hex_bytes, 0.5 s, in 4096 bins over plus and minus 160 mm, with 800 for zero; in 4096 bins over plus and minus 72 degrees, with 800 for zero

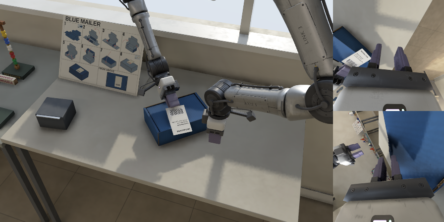R 12 879 963, 35 46 -82, -18 89 42, 15. L 147 814 743, 0 100 0, -28 0 -96, 34. Base. Camera 1778, -1 69 73, 100 2 0

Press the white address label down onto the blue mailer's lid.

8017F380086B8057FAFF2800800800800800800A36800800800
